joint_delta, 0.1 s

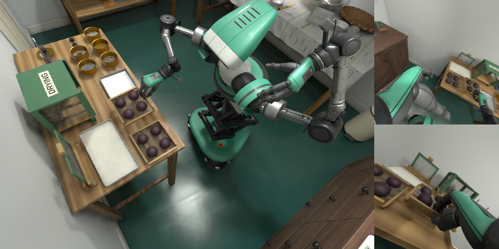R joints 116 53 -90 133 -150 71 -99, 578 -68 77, 48 9 -87, 86 16 49, 5, tips 15 36 124, 23 56 125, 6 56 125, -10 42 57, -21 39 54. L joints 75 116 31 108 -48 110 -74, 244 286 432, 45 -63 -63, -65 -72 24, 96, tips 15 12 123, 21 -106 124, 4 -106 125, -13 -107 122, -28 -104 102. Torso joints 85. Base. Camera 699 576 891, -27 -43 -86, -91 41 8

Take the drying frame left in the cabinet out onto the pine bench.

R489494482502470500519495t502519493i498489496m500490495r500499499l501500500 L501498499502499500501500 B500500500
